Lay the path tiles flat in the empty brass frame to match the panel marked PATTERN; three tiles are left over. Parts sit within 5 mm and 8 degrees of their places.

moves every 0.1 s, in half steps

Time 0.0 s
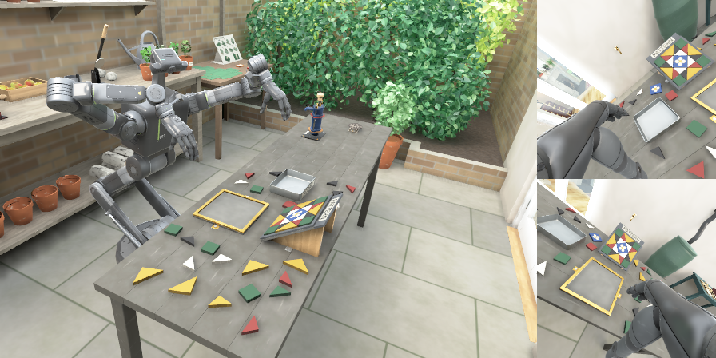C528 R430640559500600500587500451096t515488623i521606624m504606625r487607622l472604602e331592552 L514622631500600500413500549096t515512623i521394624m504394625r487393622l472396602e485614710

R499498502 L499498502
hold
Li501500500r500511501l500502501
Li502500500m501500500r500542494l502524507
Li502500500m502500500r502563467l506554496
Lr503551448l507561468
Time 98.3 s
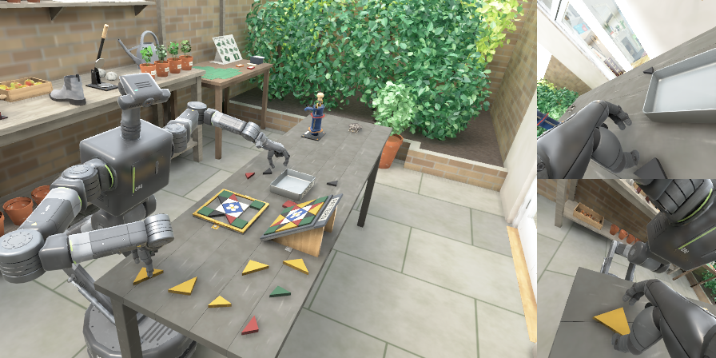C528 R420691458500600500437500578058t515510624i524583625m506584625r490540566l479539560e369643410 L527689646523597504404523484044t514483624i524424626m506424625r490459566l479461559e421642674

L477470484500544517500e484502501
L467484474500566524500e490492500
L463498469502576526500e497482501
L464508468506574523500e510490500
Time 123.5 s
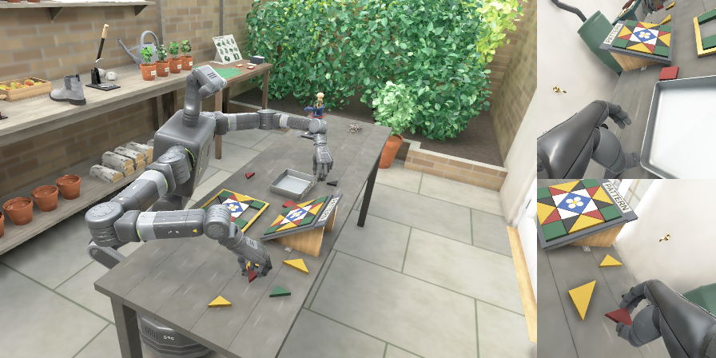C528 R502683454500600499598500520022t514528624i524565626m506565625r490541557l479541552e402646449 L572683611499600500470500595048t515485625i524422626m507422625r490460566l479461560e507647683

R493498661502418501500r499501499l500501499 L624520557501470498500e526500452
R492498662502420501500l500501499 L607540550501474498500
R492498660502420501500 L577542536501482498500
R491498661502420501500r500502499 L549532524501488498500
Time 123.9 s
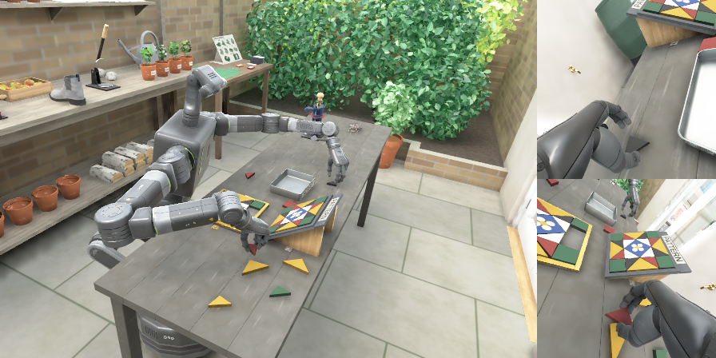C528 R501683484500600499575501567022t514528624i524565625m506564625r490541557l478542551e409644447 L591689620499600500455500589048t515485625i524422626m507422625r490460566l479461560e512648674

R492498660501420498500 L522514510
R491498661501420498500
R492498660502420501500
R492498660502420501500e653468504
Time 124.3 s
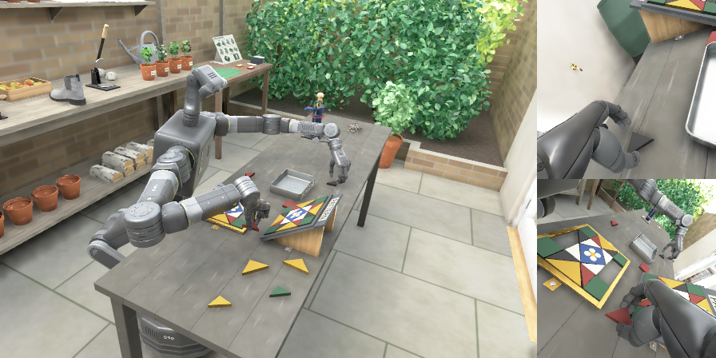C528 R499683514500600499531501595022t514528624i524565625m506564625r490543556l478542551e429641445 L593691621499600500454500589048t515485625i524422626m507422625r490460566l479461560e513648671

R491500657507420500500e657472519 L499498502
R492500652516422499500e656478535
R493508641528428502500e641502542
R495518620535438505500e621522547
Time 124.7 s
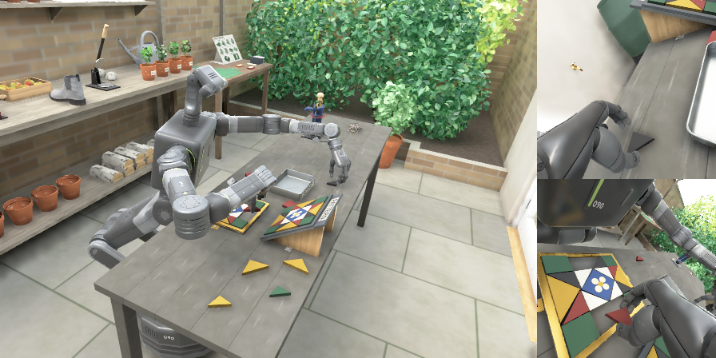C528 R498684542497599510482490598022t514528624i524565625m506564625r490543556l478542551e458637451 L593691621500600500454500589048t515485625i524422626m507422625r490460566l479461560e513648672

R497524585539454507500e581540537
R498522555538470509500e547544523
R500512524525486505500
hold
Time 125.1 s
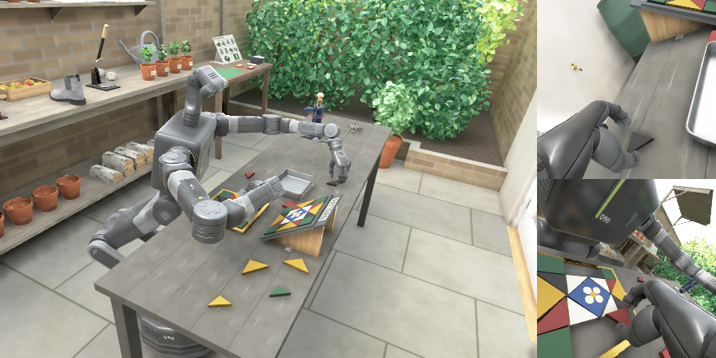C528 R497688552489595529465469589022t514528624i524565625m506564625r490543556l478542551e469644456 L593691621499600500454500589048t515485625i524422626m507422625r490460566l479461560e513648672

R499498502503500499500
hold
hold
hold
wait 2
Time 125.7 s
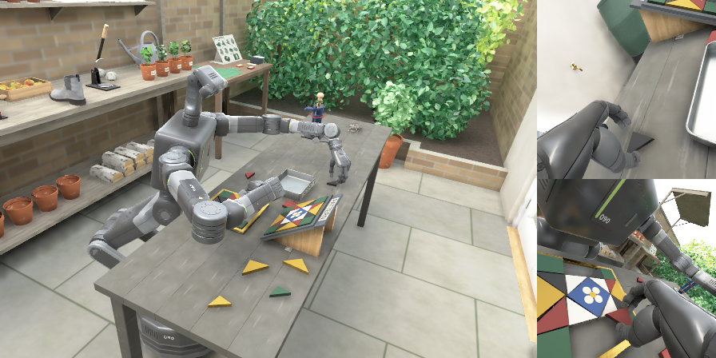C528 R497688552489595529466469589022t514528624i524565625m506564625r490543556l478542551e469644456 L593691621500600500454500589048t515485625i524422626m507422625r490460566l479461560e513648672

hold
R497498498 L498498499
R497500498
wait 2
R497498501
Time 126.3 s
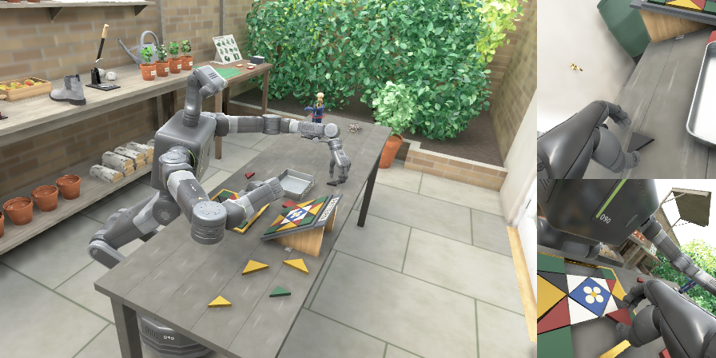C528 R497688552489595529466469589022t514528624i524565625m506564625r490543556l478542551e469644456 L593691621500600500454500589048t515485625i524422626m507422625r490460566l479461560e513648672

hold
R498500499502498501500 L496504499t500495500i500505500m500505500
R499508497508498503500 L494516501500498500500
R499516497509498504500 L494526501t500495500i500505500m500505500
R498522499 L496526502t500495500i500505500m500505500
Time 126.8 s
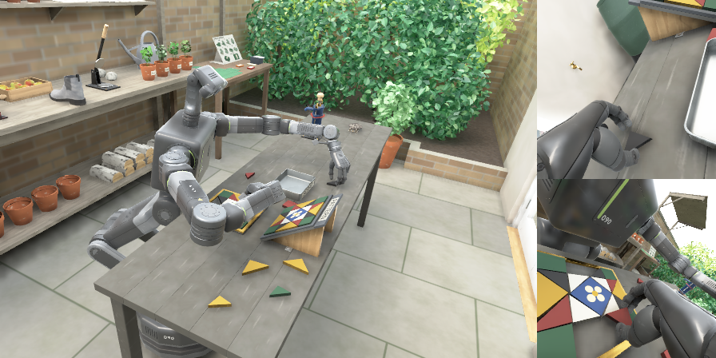C528 R497690552487594532465465587022t514528624i524565625m506564625r490543556l478542551e468646455 L593694621499600500453500588039t515481625i524427625m506426625r490460566l479461560e513650672

R498520503 L497520501t500496500i500505500m500505500
R498512506500504500500 L499510502t500495500i500505500m500505500
R497502508 L499504502t500495500i500506500m500505500
R497498505 L497500501t500495500i500506500m500505500
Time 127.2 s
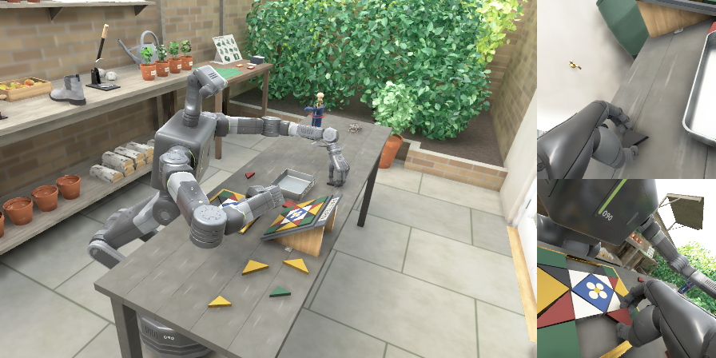C528 R497693552487593533467464587022t514528624i524565625m506564625r490543556l478542551e468648456 L593696621499600500453500588028t515476625i524433626m506433625r490460566l479461560e513651672

Lt500494500i500506500m500505500
Lt500499500i500501500m500506500
Lt500495499i500503499m500502499
Lt501489497i499505498m500503498r500500498l500499498
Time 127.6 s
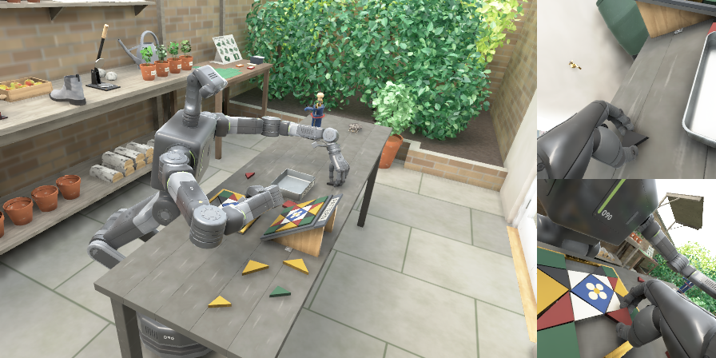C528 R497693553487593533467464587021t514528624i524565625m506564625r490543556l478542551e468648456 L593696621499600500453500588024t515476625i524437626m506436626r490460566l479461560e513651672

Lt501483495i499507498m500505497r500500497l500500497
Rt501510498i499493499m500496499 Lt502482495l501500497
R500500500500502500500t500503499i500498499m500499499 L497490501i499508498m499507498r500500497l501500497
R502502501t500499500i500501500m500501500 L497478498r500500497
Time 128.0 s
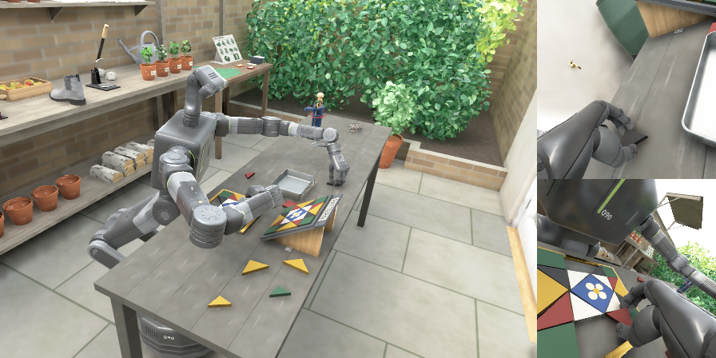C528 R497693553487593533468464588023t515528624i524566625m506565625r490543556l478542551e468648456 L592696621499600500453500588021t515473624i525437626m506436625r490460562l479461556e512651672

Rt500499500m500501500 L484462489501506498500t502485496l500500498
R500500500t500497500i499501500m500501500 L465450473501516498500m500507497r500500497l500500498
R498494499t499496500i500502500m500502500 L432436448500532500500e495474514
R497486498498500499500t499492501i500505500m500506500r500499501l500499501 L403428423497546501500i498509497r500499497l500499498e498474510
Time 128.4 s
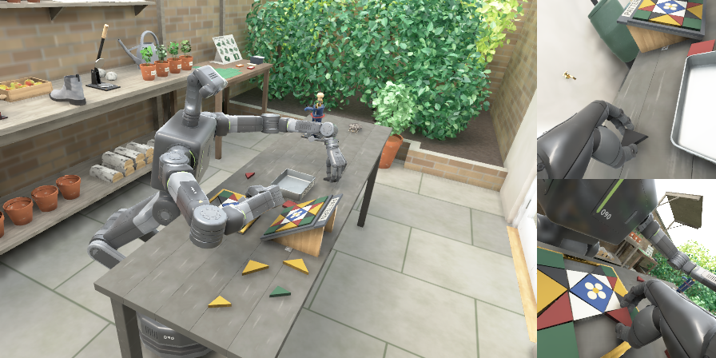C528 R497693553487593533468464588028t515525624i524569626m506568625r490543556l478542551e468648456 L585687614500600500466500594021t515473624i525437626m506436625r490460559l479461554e512648674

R497470486485504494500t499486501i500512500m500513500r500499502 L385440410500554500500e499480504
R497460466471508489500t500485500i500514500m500515500r500498506l501498505 L378462406500556500500e501496496
R500466430460514487500t501490500r500499504l500499503 L380482407499556502500t501485496r499499499l500499499e507502483
R498480397459520489500l501499506 L380492407499556502500
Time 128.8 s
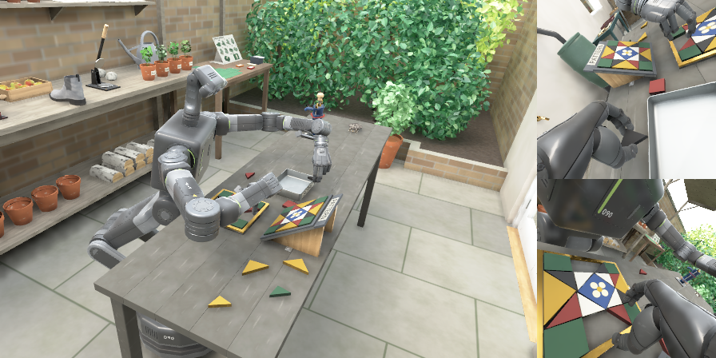C528 R498687543495599516472484595057t515510624i524583626m506583625r490541561l478540555e465641454 L563680597500600500501500600021t515473624i524437625m506437625r490459557l478459552e512646674

R500490374464524492500r500498503 L381498405499556502500
R502488367473526493500r500498503l501499504 L379498404499556502500r500498499l500499499
R504482364483526496500r500499503l500500502 L381498405499556502500
R504476364493526500500r500500502 L381498408500556500500e523502435
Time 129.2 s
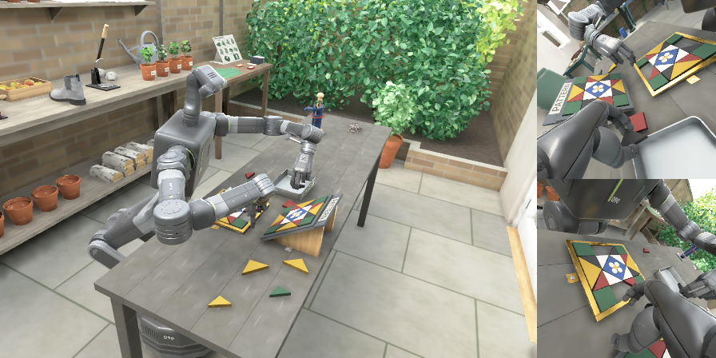C528 R499685517500600500488500599058t515510625i524583626m506584625r490539564l479539559e447639447 L540680578500600500537500593021t515473624i524437625m506437625r490457556l478458551e515648667

R502474363497526501500 L381498408500554500500e522498425
R503472366500524500500r500501501 L381498408500554500500e522498416
R504474379500522500500r500501501 L382498411499554502500e518504403
R504478396499518502500 L382498411499556502500e514506395
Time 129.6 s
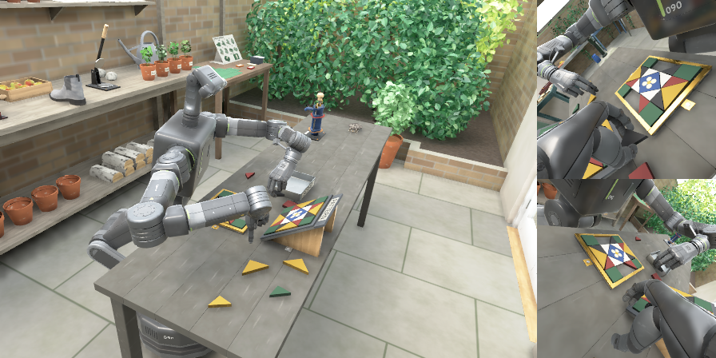C528 R500680492500600501504499600058t515510625i524583626m506584625r490540566l479539560e431641445 L518680560500600500567500574021t515473624i524437625m506437625r490457556l478458551e519648651

R504482425497514501500 L383498412495556507500e507510388
R501488452498508499500 L388502413491554513500e498522387
R499492477498504499500 L397522421487548523500e488546397
L410542430482542529500e479564410
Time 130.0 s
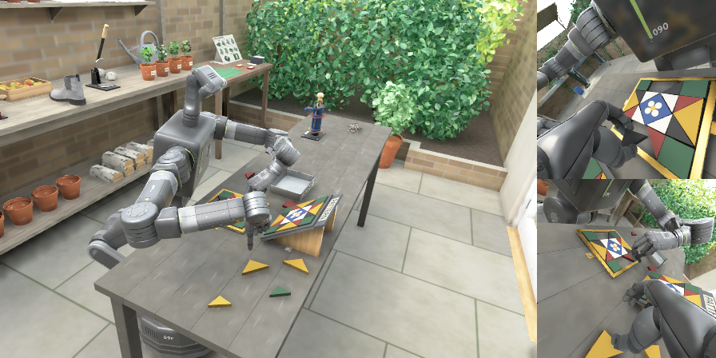C528 R500679483500600500509500600058t515510625i524583626m506584625r490540566l479539560e427641445 L497683543490599496588511546021t515473624i524437625m506437625r490457556l478458551e520652631

L437546451483530535500e481562440
L460532470483520535500e485542463
L484516489490510522500e493520485
L493504495
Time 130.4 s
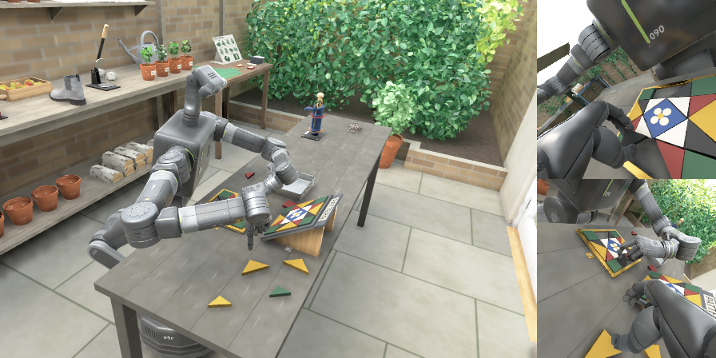C528 R500679483500600500509500600058t515510625i524583626m506584625r490540566l479539560e427641445 L490688537471595489589531533021t515473624i524437625m506437625r490457556l478458551e517661622

L497498501499500502500
hold
hold
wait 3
R499496504 L499500504
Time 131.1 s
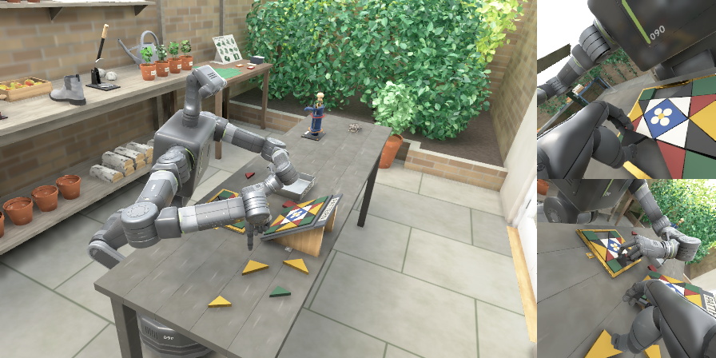C528 R500679483500600500509500600058t515510625i524583626m506584625r490540566l479539560e427641445 L490688537471595489589531533021t515473624i524437625m506437625r490457556l478458551e517661622

hold
hold
hold
hold
R501500484500504500500 L501504503498502506500
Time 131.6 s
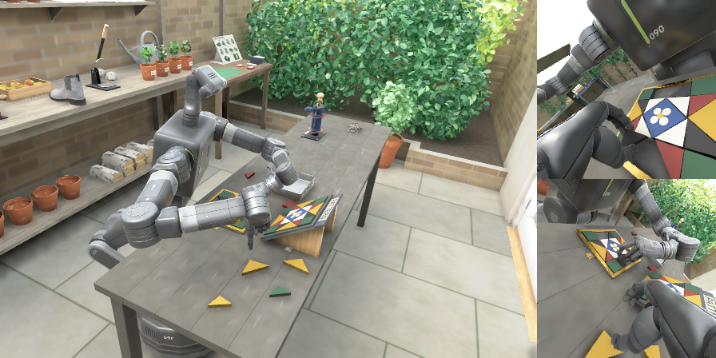C528 R500678484500600500509500600058t515510625i524583626m506584625r490540566l479539560e427641445 L490689537471595489589531533021t515473624i524437625m506437625r490457556l478458551e517661623

R506502460500508500500 L502510504496502509500e497508501
R514506420500514500500 L502518504496502509500e499504502
R521510386500518500500 L501520503e501498503
R527514363500520500500 L496518502e501500498
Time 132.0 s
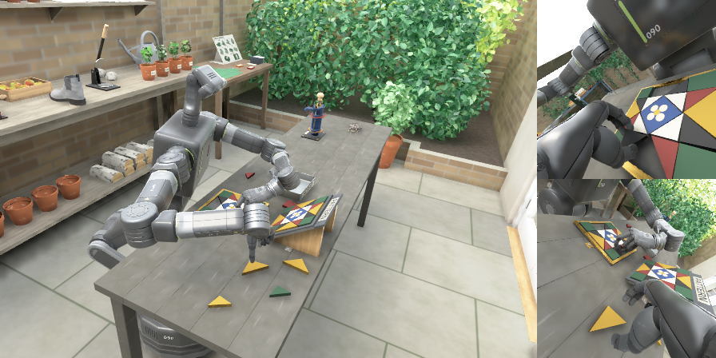C528 R504680467500600501519499598058t515510625i524583626m506584625r490540566l479539560e427641445 L490692538466593488588536532021t515473624i524437625m506437625r490457556l478458551e517662623

R531514356500522500500 L494508501
R536512360497522501500
R543510364497522501500e568488503
R551510384497520501500
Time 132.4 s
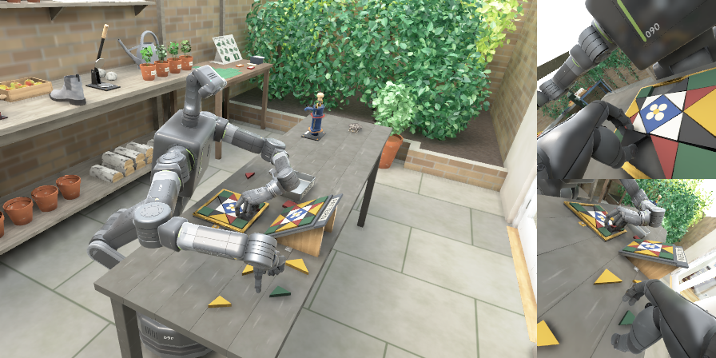C528 R511683440499600501533499595058t515510625i524583626m506584625r490540566l479539560e435640445 L490693537466593488588536532021t515473624i524437625m506437625r490457556l478458551e517662623

R562508404498518499500
R569508446498516499500
R582510511497518498500
R583510577496520499500
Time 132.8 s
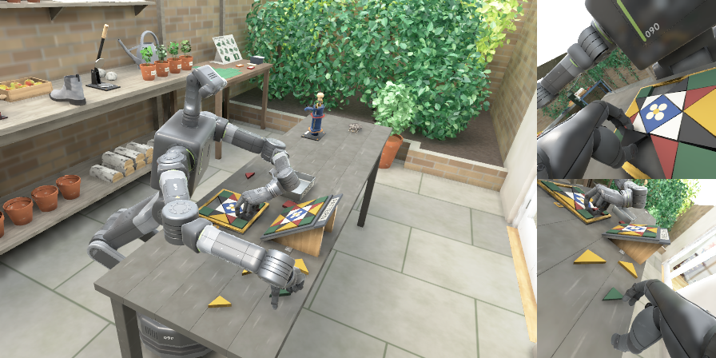C528 R525686434500600501544499590058t515510625i524583626m506584625r490540566l479539560e452639448 L490693537466593488588536532021t515473624i524437625m506436625r490457556l478458551e517662623

R574506622497522501500e491498499
R555500638500522500500e479496495
R544498644501522498500e479496495
R537500643501522498500e490500498
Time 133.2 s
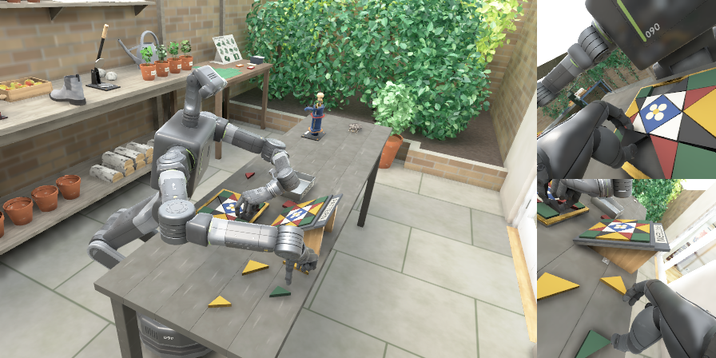C528 R536687459499600500556501583058t515510625i524583626m506584625r490540566l479539560e450639448 L490693538466593488588536532021t514473624i524437625m506436625r490457556l478458551e517662623

R531506634501520498500e500498500
R523512611501516498500
R515516581501512498500 Li497510497
R509514547
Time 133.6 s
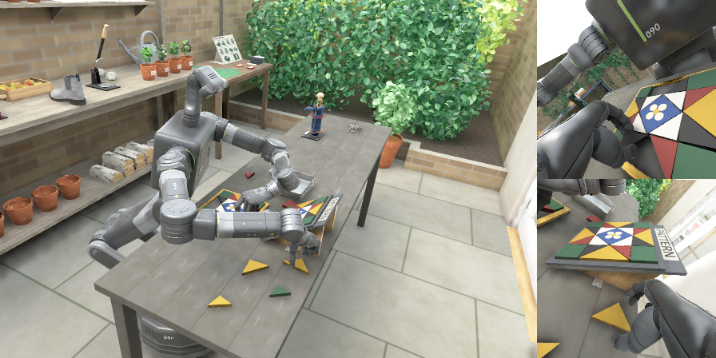C528 R540690477500600500564500577058t515510625i524583626m506584625r490540566l479539560e450638448 L490693538466593488588536532021t514473624i524437625m506436625r490457556l478458551e517662623

R501508523500504500500
hold
hold
R499496502
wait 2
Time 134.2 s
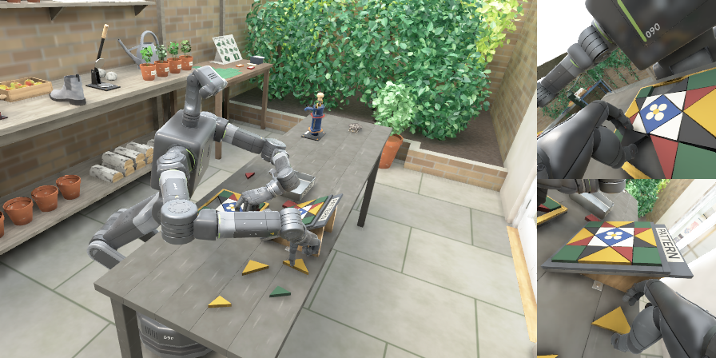C528 R540691479500600500565500576058t515510625i524583626m506584625r490540566l479539560e451639448 L490693538466593488588536532021t515473624i523437626m506436625r490457556l478458551e517662623

R500482483500492500500 L498502503t502488497i499509497m500506497
R498470457500482500500 L498504503t501495499i500504499m500502499
R496472417498464499500 Lt500501500i500499500m500499500
R490486384498450499500 Lm500499500
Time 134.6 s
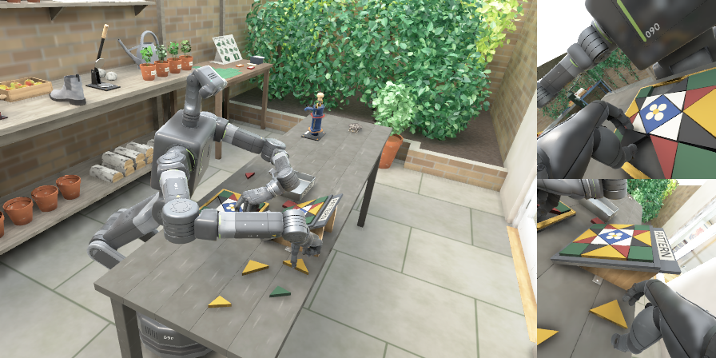C528 R540687471500600500556500583058t515510625i524583626m506584625r490540566l479539560e453638449 L490693538466593487588536531022t514473624i524436626m506435625r490457556l478458551e517662623

R477496368500442500500 L499498502t500502500i499499500m500499500
R459498369500440500500e563498524 L499492502t500504500i499498500m500498500
R427496415500438500500e525494510 L496478512504502491500t500507501i499496500m500496500
R394494478500434500500 L493462531507508476500t501512500i500488499m500489499r500501502l500500503
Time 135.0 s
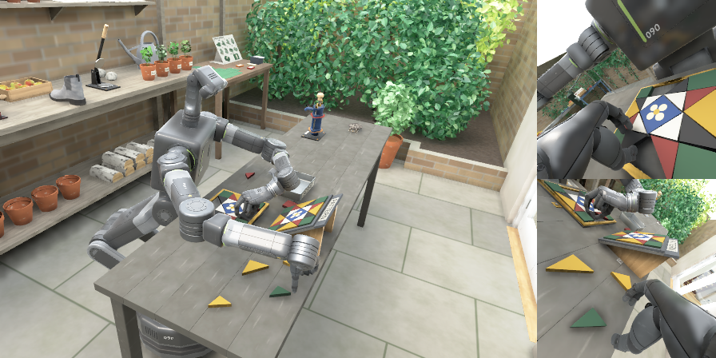C528 R534687448500600501521499598059t515510625i524583626m506584625r490540566l479539560e461639452 L490692538467594488588535531029t514477624i523432626m506432625r490457556l478458551e517661624

R375494547499434502500 L491460569512518462500t501507500i500491499m501491500r500502506l501502505
R377496590497434501500 L491472611511528456500i501494500r500501504l501503505e518436559
R395502610497436501500 L497488641507536461500r500503504l501502504e515448583
R414510611499442502500 L501496654504540469500t500499500r500502503l500500502e509464596
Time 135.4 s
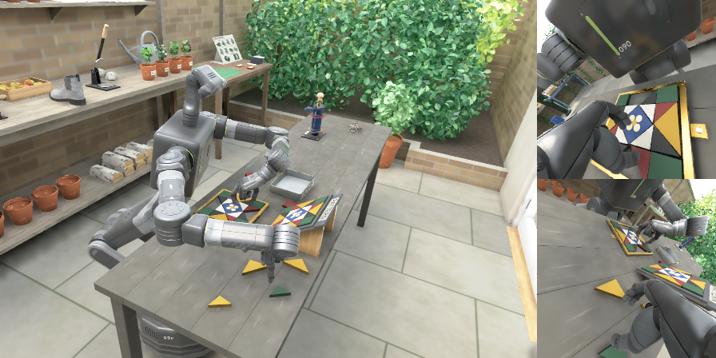C528 R512687460501600500478501598058t515510625i524583626m506584625r490540566l479539560e446639447 L489687556492600498598509518045t515484624i524423626m507423625r490459561l479461556e520649634

R439516589501456503500 L502500655504542481500i500501500r500501503l500500502e501482600
R457518562502470501500 L501498654501542491500r500500502l500500502e492494604
R475514536502484501500 L501498654501542498500r500500502e483502610
R487508518 L501498654502542501500r500500502e474504611
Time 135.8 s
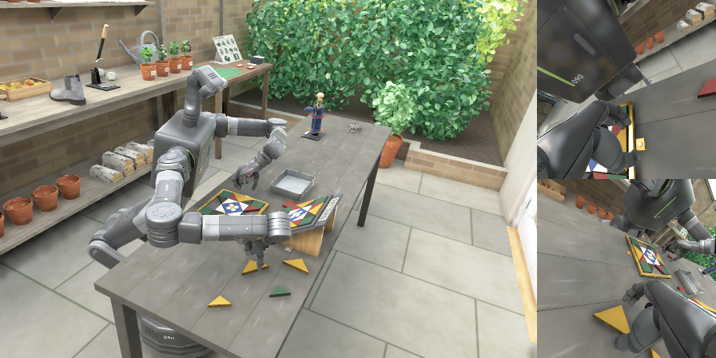C528 R503690473500600500457500590058t515510625i524583626m506584625r490540566l479539560e441641446 L490687585501600499600499491044t515483624i524424626m507423625r490461564l478461559e519647655

L501500654502542501500r500499501e467500611
L503498653502540501500r500499501e458478617
R499498502500500500500 L502504648502538501500e450458614
L501508632502536501500e447444597
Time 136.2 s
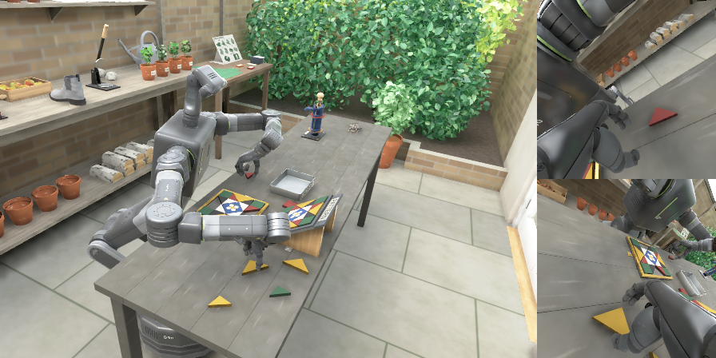C528 R502691473500600500456500590058t515510625i524583626m506584625r490540566l479539560e441641446 L490687613501600499594499466044t515483624i524424626m507423625r490460566l478461559e511644677

L499516604502528501500e452458576
L499518572502520501500e465474551
L500516539e481488524
L500508517
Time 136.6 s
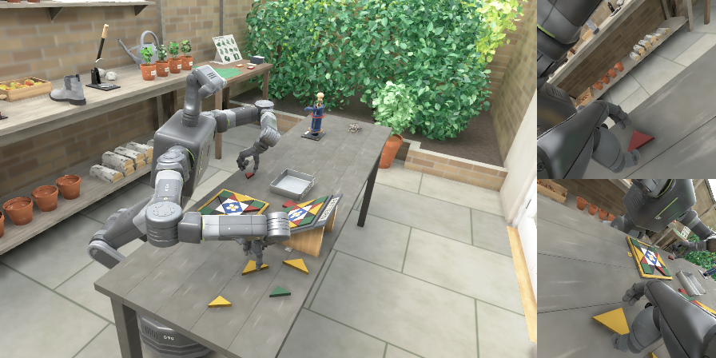C528 R502691473500600500456500590058t515510625i524583626m506584625r490540566l479539560e441641446 L490690628500600500588500453044t515483624i524424626m507423625r490460566l478461559e503638688

hold
hold
hold
R499510502t500503500i500497500m500497500 L499498502500502500500
R499524502t500505500i500495500m500495500
